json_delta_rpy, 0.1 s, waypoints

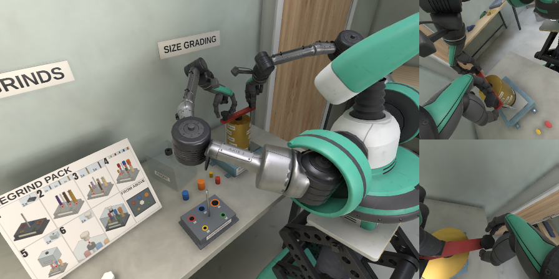R 508 -78 279, -1 0 -100, 82 -57 0, 43, tips 15 17 124, 24 75 125, 6 76 125, -10 41 64, -22 40 58. L 506 81 284, 1 1 -100, 20 98 1, 43, tips 15 -18 124, 23 -76 126, 6 -76 125, -10 -40 64, -21 -40 58. Base. Camera -101 621 712, 66 -50 -56, -63 -78 -5

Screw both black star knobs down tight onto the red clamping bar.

{"right": {"position": {"x": -0.3, "y": -0.6, "z": 1.6}, "rotation": {"roll": 0.3, "pitch": -0.4, "yaw": 29.0}, "thumb": {"thumb_x": -0.2, "thumb_y": 0.3, "thumb_z": 0.0}, "index": {"index_x": 0.0, "index_y": -0.1, "index_z": 0.0}, "middle": {"middle_x": 0.0, "middle_y": -0.1, "middle_z": 0.0}, "ring": {"ring_x": 0.0, "ring_y": 0.1, "ring_z": 1.7}, "little": {"little_x": 0.2, "little_y": 0.0, "little_z": 0.0}}, "left": {"position": {"x": -3.2, "y": -0.9, "z": 1.6}, "rotation": {"roll": -0.4, "pitch": -0.3, "yaw": 29.0}, "thumb": {"thumb_x": 0.2, "thumb_y": -0.4, "thumb_z": 0.0}, "index": {"index_x": 0.0, "index_y": 0.1, "index_z": 0.0}, "middle": {"middle_x": 0.0, "middle_y": -0.4, "middle_z": -0.1}, "ring": {"ring_x": 0.0, "ring_y": 0.2, "ring_z": 1.5}, "little": {"little_x": 0.7, "little_y": 0.1, "little_z": 1.0}}, "base": {"forward": -0.2, "left": 0.1, "turn_left": 0.0}}
